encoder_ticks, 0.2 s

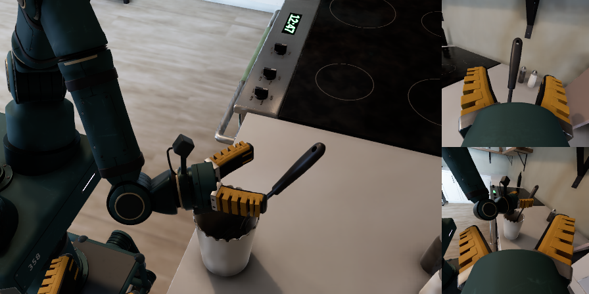R joints 31 10 3 117 66 83 29, 463 -225 280, 28 96 -7, 92 -25 30, 87. L joints -48 43 -16 117 62 -84 149, 583 24 234, 88 46 7, 47 -88 1, 74. Torso joints 100. Camera 678 -423 798, -22 64 -74, 95 33 0
2396,2161,2086,3377,2793,2993,2381,87,1502,2536,1867,3381,2758,1095,3741,74,100

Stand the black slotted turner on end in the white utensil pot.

2396,2161,2086,3377,2793,2992,2381,87,1453,2497,1894,3414,2812,1057,3710,87,100
